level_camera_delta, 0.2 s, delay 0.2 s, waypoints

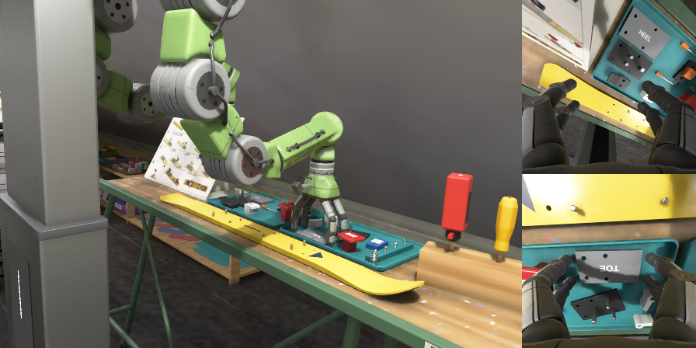R 156 367 1095, 0 100 0, -64 0 77, 106, tips 18 -61 147, 18 61 147, -18 61 147, -18 -61 147. L -107 253 1390, 0 100 0, 94 0 -33, 94, tips 18 55 147, 18 -55 147, -18 -55 147, -18 55 147. Base. Camera 1249, 1 20 98, 100 -4 0

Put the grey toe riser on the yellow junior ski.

R501504500500499500501t500500500i500501500m500501500r500499500 L500501501500500500501t500500500i500499500m500499500r500500500 B500500500
